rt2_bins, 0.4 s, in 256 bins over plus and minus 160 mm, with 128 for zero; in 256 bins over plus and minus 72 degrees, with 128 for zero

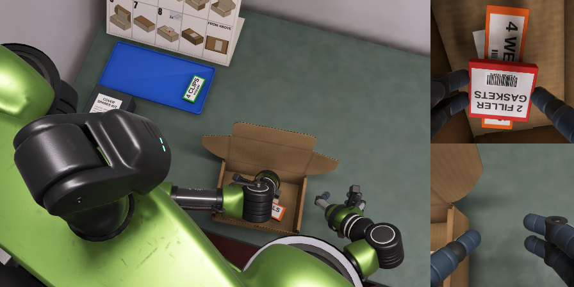R 441 -242 1003, 56 26 -79, 41 -91 -1, 40, tips 0 -29 145, 12 28 147, -12 28 147. L 345 -74 921, 0 1 -100, 99 15 0, 54, tips 0 35 145, 12 -37 147, -12 -37 146. Base. Camera 6 -159 2218, 29 20 -94, 57 -82 0

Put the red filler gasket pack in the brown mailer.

0 128 128 128 128 128 128 175 128 128 128 128 128 128 128 128 128 129 128 121 128 128 128 173 128 136 130 128 120 129 128 121 129 128 128 128
